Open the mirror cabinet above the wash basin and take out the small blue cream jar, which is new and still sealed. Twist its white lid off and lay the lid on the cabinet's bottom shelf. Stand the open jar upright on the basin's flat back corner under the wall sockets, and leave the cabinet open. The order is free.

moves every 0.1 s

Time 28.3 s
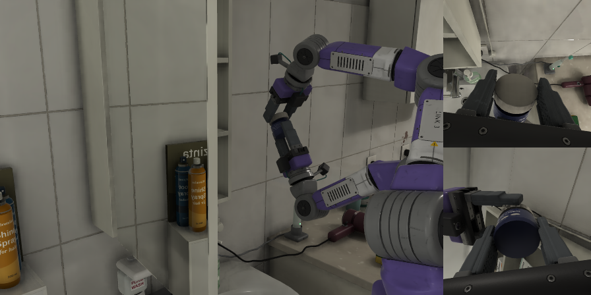C513 R541552530470419551479557579055e606564454 L538547535473578557589497546055e608517453

R500499500
R500499500500500500500
hold
R501501499 L499499500
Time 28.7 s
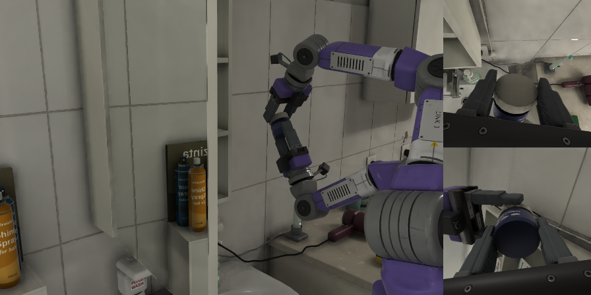C513 R541552530470419551479557579055e606564454 L538547536473578557589497546055e608517453

R504508495 L497495502
R507516491500499501500 L494491503
R512521493500496503500 L487494494502501502500
R518524499500492504500 L479499482505502504500
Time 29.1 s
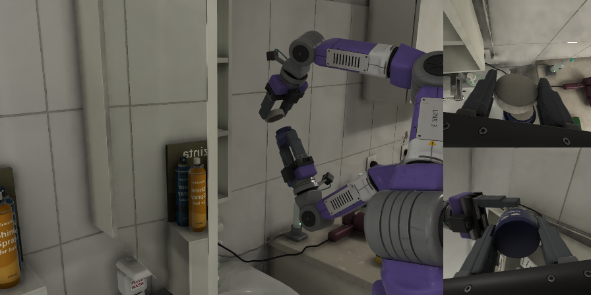C513 R545559527470419550474557578055e606564454 L534544534472576559589497545055e606516453

R525526505499488506500 L473504471508503505500e503487485
R529527509499485507500 L469509466509503506500
R530528511499484508500 L467521470511502507500
R530528511499483508500 L469532477512500508500e492488491
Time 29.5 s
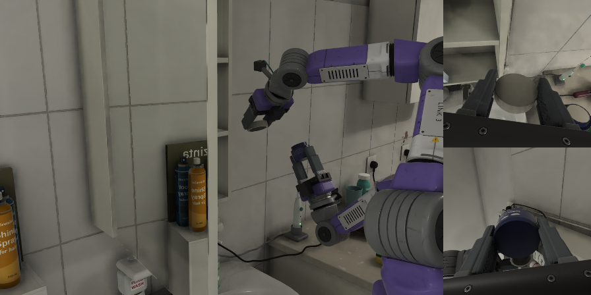C513 R557571531468416544451554569055e612572459 L520551521469563571591499542055e606509446

R530528511499484507500 L474541486512498508500e492499504
R528526510499485507500 L479546494511497507500e494514520
R523520508499488506500 L481548498511497507500e496530534
R516514506499492504500 L481547498512497507500e496542542
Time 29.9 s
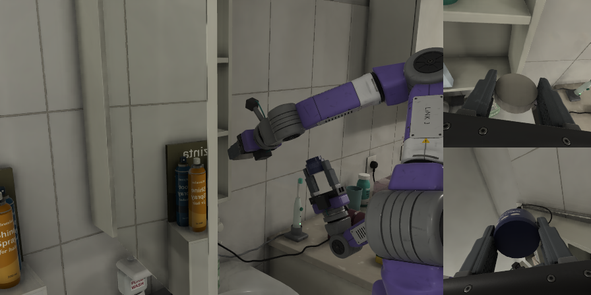C513 R568581535468414539434550556055e619585462 L511571519460547579589501545055e603514453

R507507503499496502500 L480546498513497507500e493551544
L479545499513496506500
L475541504511496505500
L472534512508496505500
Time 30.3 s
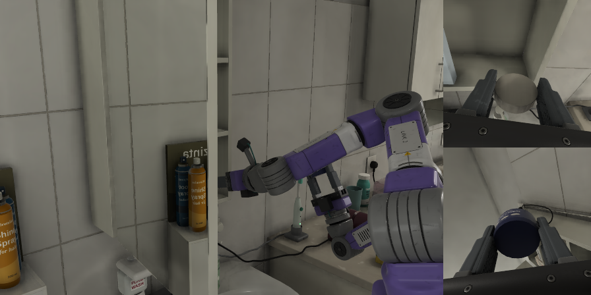C513 R569582535468414539432550554055e621588462 L501590520452530583587500550055e598537471

L470526520505496503500
L469518525503496501500
L469512528501496500500
L471510527500496500500
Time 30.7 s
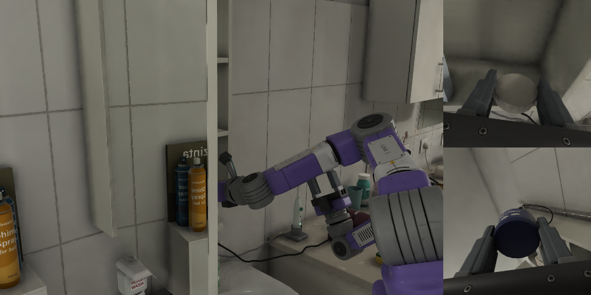C513 R569582535468414539432550554055e621588462 L488598530447526581584500555055e588549477

L478509522500497500500
R501500500 L486508514500498500500
L494508507
L498509502
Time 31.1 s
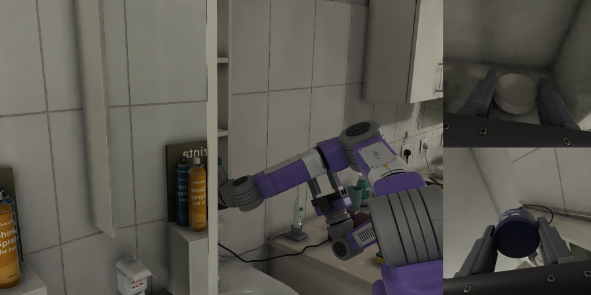C513 R569582535468414539432549554055e621588462 L482602535445526579582500557055e582554479

L500506501
hold
hold
L501502500500500499515
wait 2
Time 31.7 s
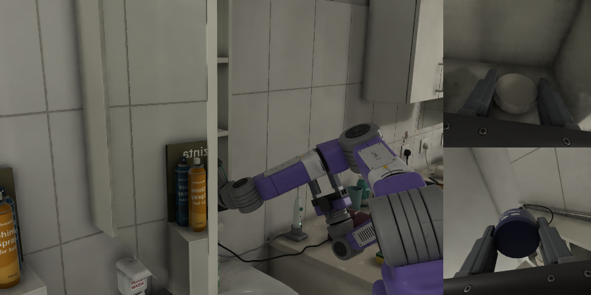C513 R569582535468414539432549554055e621588462 L482603535445526579582500557055e582555479

hold
hold
hold
L500499499
L505495493
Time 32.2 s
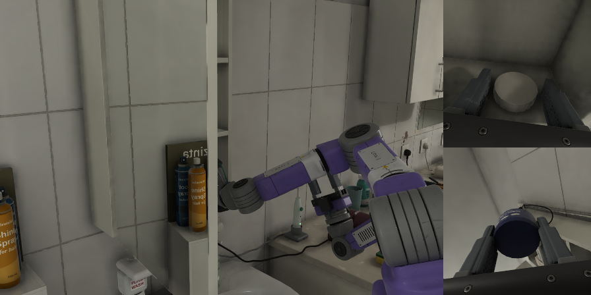C513 R569582535468414539432549554055e621588462 L483603535445526579582500557070e582555479

L511491485
L517488478
L520487473
L525485470499499500500
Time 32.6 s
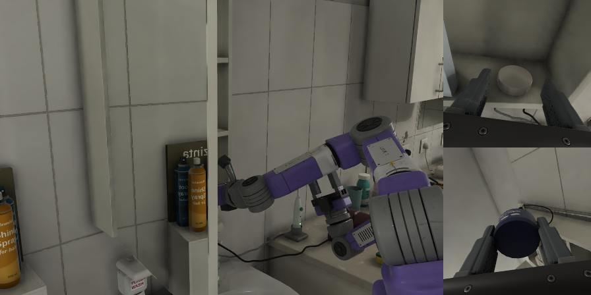C513 R569582535468413539432549554055e621588462 L489598526445526579582500557070e589550477

L530483470497499499500
L538481479495498496500
L542479490492497494500
L545479498489497492500
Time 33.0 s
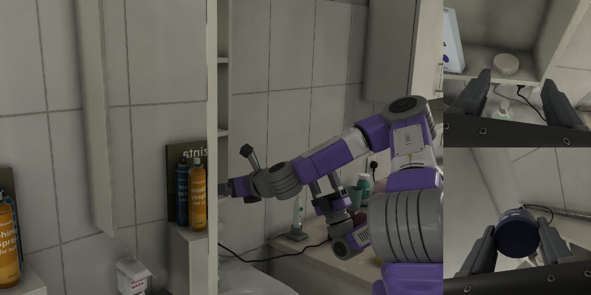C513 R569582535468413539432549554055e621588462 L504591517444534575580500560070e604536468

L545480502488496491503
L545480503488496491500
L545479504488496492500
L545479504489496492500
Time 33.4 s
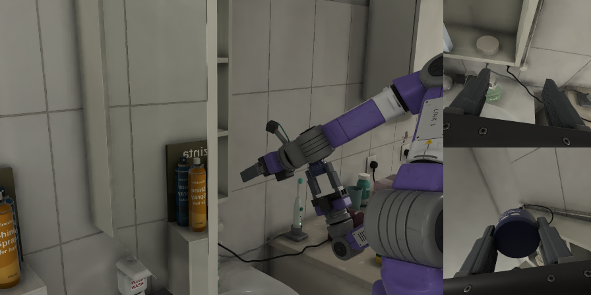C513 R569582535468413539432549554055e621588462 L524582518446554565577501564073e611512446

L545479504489495492500
L545479503488495492500e447456456
L545479503488496491500e450472471
L545479503488496491500
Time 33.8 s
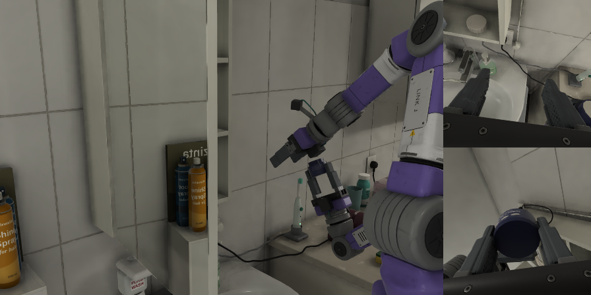C513 R569582535468414539432549554055e621588462 L543573519449570551573503569073e592494428

L546479504488496491503
L547482506488496491500
L546487509488495491500
L540499519488496491500
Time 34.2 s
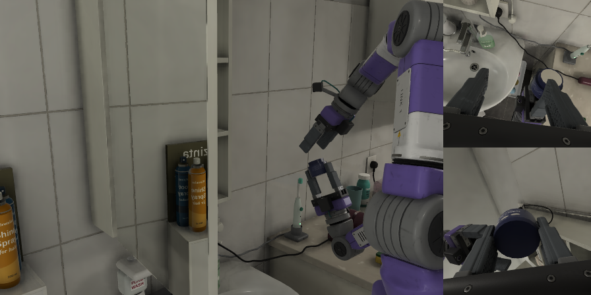C513 R569582535468414539432549554055e621588462 L563564522456583535569506573076e587494430

L532511527489497492500
L521516525492497494500
L513514518495498495500
L506507509497499497500
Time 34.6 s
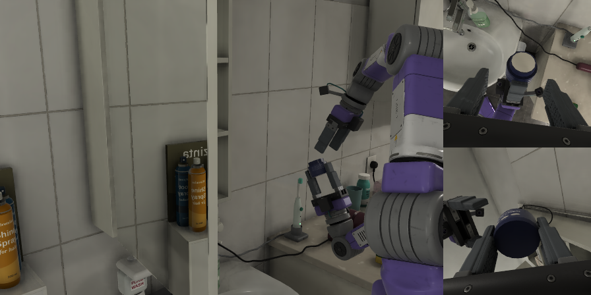C513 R569582536468414539432550554055e621588462 L574569532463590522566509574076e591503445

hold
hold
L500501500
L499502501
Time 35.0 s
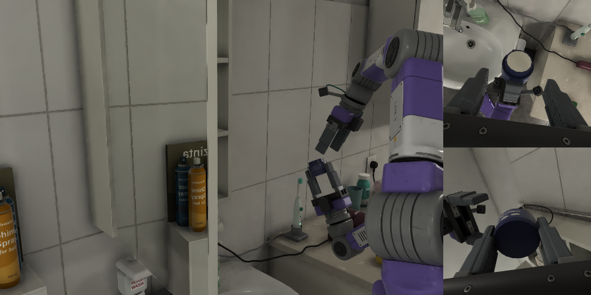C513 R569582535468414539432549554055e621588462 L574570532464591521566509575076e591504446

L496511503
L492521505e503506507
L489527507
L488528507
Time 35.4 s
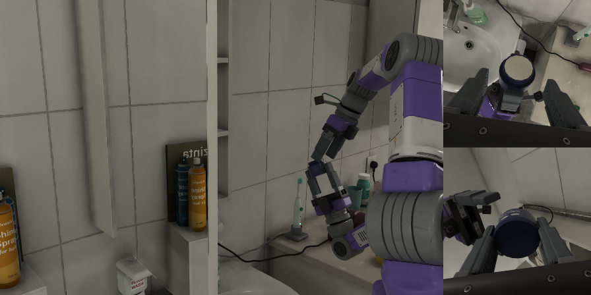C513 R569582535468414539432549554055e621588462 L571577534464591521566509575076e591506449

L489526506
L491520505501500500500
L495511502
hold
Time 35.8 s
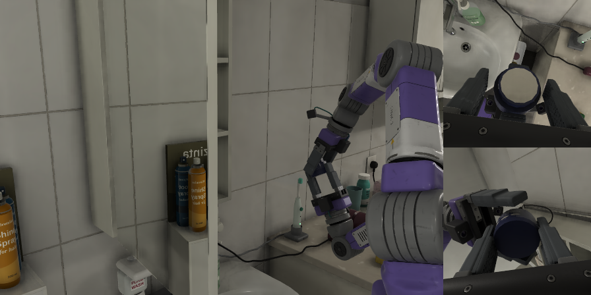C513 R569582535468414539432550554055e621588462 L567586536464591521566509575076e591509453

L501500500
L501500500500500500460
L500500501500500500460
L500499501500500500460
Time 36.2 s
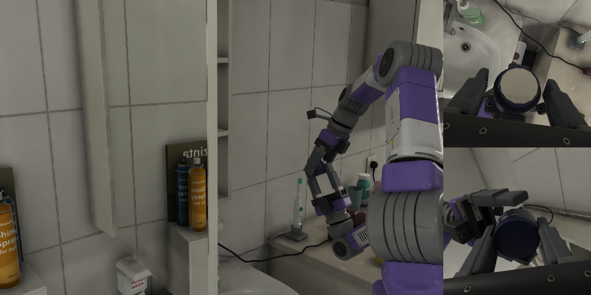C513 R569582535468414539432549554055e621588462 L567586536464591521566509575076e591509453

hold
L500500499500500500460
L500500499500500500460
L500500500500500500490
L500500500500500500490
L500500500500500500490
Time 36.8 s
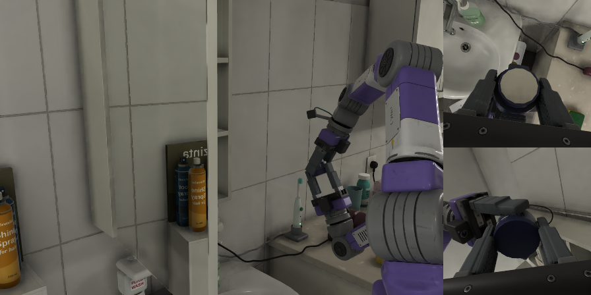C513 R569582535468414539432549554055e621588462 L567586536464591521566509575055e591509453

hold
hold
hold
hold
R500499500500500500521
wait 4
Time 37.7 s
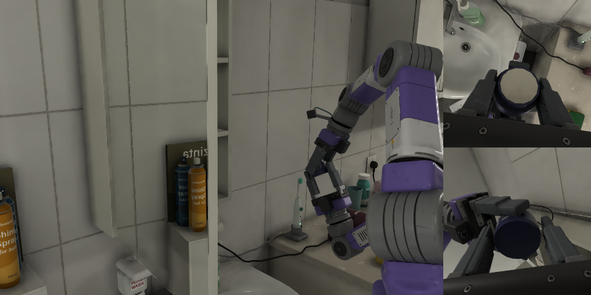C513 R569582535468413539432549554072e621588463 L567586536464591521566509575055e591509453

hold
R504506500
R513515501
R525516506500502500500
